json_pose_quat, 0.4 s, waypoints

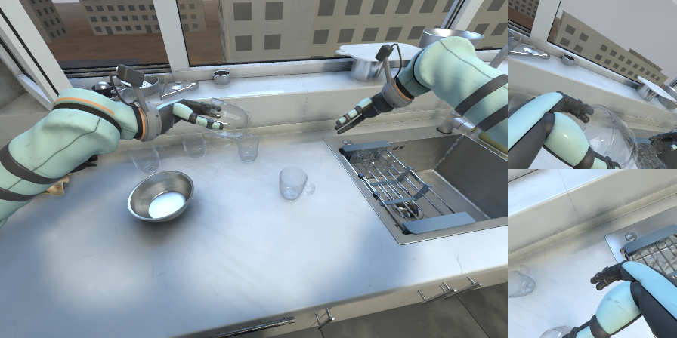R 644 -218 197, -12 81 -58, 68 -36 -64, 76, tips 13 -5 104, 18 84 105, 4 83 105. L 558 75 267, 13 -94 -30, -96 -19 18, 70, tips 12 0 105, 18 -85 105, 3 -79 106. Base. Head 0 32. Camera 197 0 474, 72 0 -70, 0 -100 0
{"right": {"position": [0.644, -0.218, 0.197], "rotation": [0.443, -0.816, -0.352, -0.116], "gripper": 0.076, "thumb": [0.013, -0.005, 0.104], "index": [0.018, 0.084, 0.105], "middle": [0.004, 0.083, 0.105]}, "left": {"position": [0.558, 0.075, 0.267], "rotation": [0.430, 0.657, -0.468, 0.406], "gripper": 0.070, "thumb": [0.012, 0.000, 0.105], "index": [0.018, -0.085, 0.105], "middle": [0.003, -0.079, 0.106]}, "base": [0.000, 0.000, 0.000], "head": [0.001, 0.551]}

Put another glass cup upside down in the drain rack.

{"right": {"position": [0.630, -0.125, 0.237], "rotation": [0.568, -0.737, -0.336, -0.146]}, "left": {"position": [0.587, 0.100, 0.291], "rotation": [0.488, 0.624, -0.392, 0.468], "gripper": 0.055, "thumb": [0.016, -0.035, 0.102], "index": [0.017, -0.060, 0.108], "middle": [0.003, -0.070, 0.105]}, "head": [0.003, 0.552]}
